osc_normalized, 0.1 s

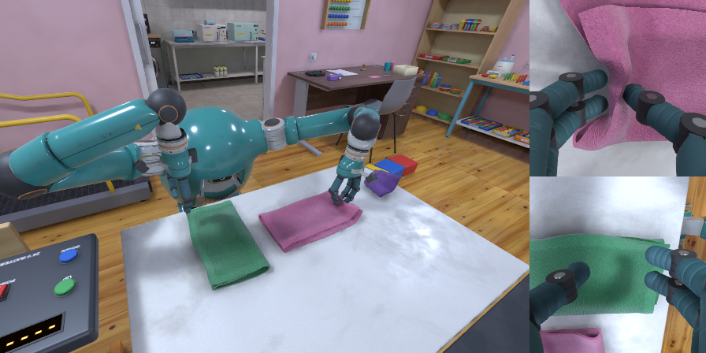R 385 -179 883, -5 0 -100, -100 -3 5, 44, tips 0 -32 145, 12 30 146, -12 30 146. L 488 263 797, 0 -13 -99, 1 -99 13, 12, tips 0 13 146, 12 -16 147, -12 -16 147. Base. Camera 903 -248 1279, -72 42 -55, 48 88 3

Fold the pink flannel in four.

[0.000, 0.000, 0.000, 0.000, 0.000, 0.000, 0.29, 0.000, 0.000, 0.000, 0.000, 0.000, 0.000, 0.000, 0.000, 0.000, 0.003, -0.085, 0.071, 0.015, 0.003, -0.002, 0.88, 0.000, 0.000, 0.000, 0.000, 0.000, 0.000, 0.000, 0.007, -0.003, 0.000, 0.000, 0.000]
